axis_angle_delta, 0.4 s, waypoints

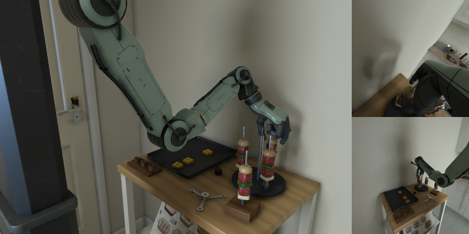R 686 -133 165, 17 4 -98, 25 -97 0, 30, tips 19 22 148, 19 90 150, 8 52 85, -14 50 74. Base. Camera -253 -614 584, 65 69 -32, 73 -69 -1

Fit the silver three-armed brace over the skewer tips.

position: -1.7 -0.4 1.7; gripper: 2.9; thumb: 0.0 0.0 0.0; index: 0.0 0.0 0.0; middle: -0.1 0.1 0.4; ring: 0.0 -0.1 0.4
base: 0.1 0.0 0.0
